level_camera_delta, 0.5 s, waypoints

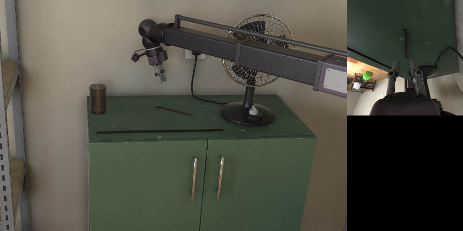R -8 643 1829, 30 94 -14, 43 -1 90, 22. Camera 760, 2 40 92, 100 -6 0

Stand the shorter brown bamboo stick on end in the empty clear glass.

R500581500499500499500
